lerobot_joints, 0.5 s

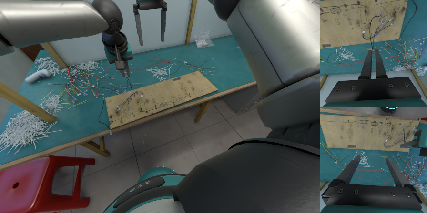R joints 103 24 -86 51 94 -104 29, 532 -170 1036, 0 0 -100, 0 100 0, 80. L joints 99 12 -100 83 82 -77 73, 500 -30 930, 32 -1 -95, 1 100 -1, 9. Torso joints 189. Camera 78 -27 1228, 55 -21 -81, -37 -93 0
{"right_j1.pos": 103.0, "right_j2.pos": 23.6, "right_j3.pos": -86.2, "right_j4.pos": 51.4, "right_j5.pos": 93.8, "right_j6.pos": -104.4, "right_j7.pos": 28.7, "right_grip.pos": 100, "left_j1.pos": 99.3, "left_j2.pos": 12.1, "left_j3.pos": -100.0, "left_j4.pos": 83.2, "left_j5.pos": 82.2, "left_j6.pos": -76.7, "left_j7.pos": 72.5, "left_grip.pos": 11, "t1.pos": 188.7}

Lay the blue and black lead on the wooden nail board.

{"right_j1.pos": 102.9, "right_j2.pos": 23.7, "right_j3.pos": -86.2, "right_j4.pos": 51.6, "right_j5.pos": 93.8, "right_j6.pos": -104.3, "right_j7.pos": 28.8, "right_grip.pos": 100, "left_j1.pos": 91.6, "left_j2.pos": 0.5, "left_j3.pos": -103.2, "left_j4.pos": 71.6, "left_j5.pos": 76.9, "left_j6.pos": -70.0, "left_j7.pos": 68.5, "left_grip.pos": 0, "t1.pos": 189.7}
